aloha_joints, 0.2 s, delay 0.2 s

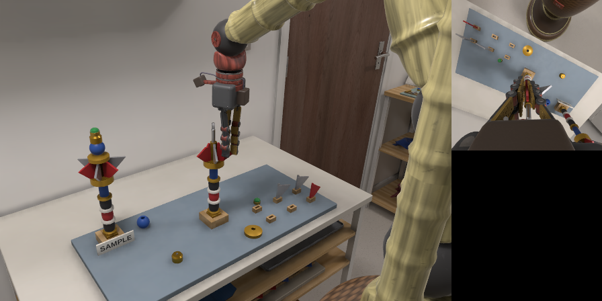R joints -1 3 22 94 0 60 149, 562 11 1034, 1 0 -100, -53 85 0, 12. Torso joints 139. Base. Camera -172 520 1471, 74 -51 -44, -56 -83 1
[-0.016, 0.051, 0.384, 1.645, 0.006, 1.047, 2.601, 0.09, 0.139, 0.000, 0.000, 0.000]

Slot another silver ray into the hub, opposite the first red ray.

[0.028, 0.004, 0.386, 1.686, 0.009, 1.051, 2.515, 0.12, 0.139, 0.000, 0.000, 0.000]
